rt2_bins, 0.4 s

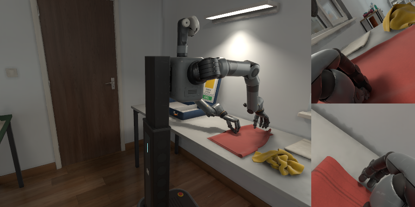R 698 -46 43, -7 0 -100, 99 10 -7, 59, tips 17 9 124, 27 84 125, 6 85 125, -16 85 121. L 495 -26 18, 8 -39 -92, -43 82 -38, 0, tips 16 -47 121, 24 -53 124, 6 -50 124, -13 -48 121. Base. Camera -474 -986 561, 33 91 -26, 94 -34 0

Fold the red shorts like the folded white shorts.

0 138 132 111 127 129 126 98 128 128 128 128 128 128 128 128 128 128 128 128 128 128 128 128 128 128 255 128 128 128 128 128 128 128 128 128 128 128 128 128 128 128
